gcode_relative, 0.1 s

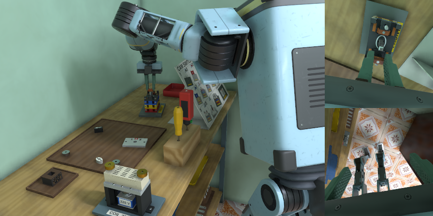R 330 -157 300, 0 0 -100, 0 -100 0, 110. L 547 384 132, 0 2 -100, -32 -95 -2, 19. Base. Camera -723 545 572, 91 -15 -39, -18 -98 -4

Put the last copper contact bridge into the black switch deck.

T2 G91 G1 X0.0 Y-0.4 Z-5.6 A0.0 B0.0 C0.0 S16.2
